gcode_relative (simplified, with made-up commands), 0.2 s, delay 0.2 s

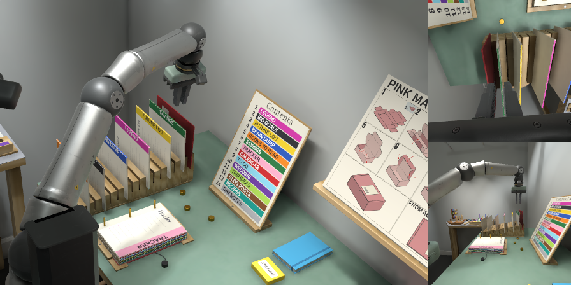R 398 -580 292, 21 0 -98, -1 100 0, 13. Camera -1069 356 1282, 68 -49 -54, -56 -83 6

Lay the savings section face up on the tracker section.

G91 G1 X30.6 Y0.4 Z-20.9
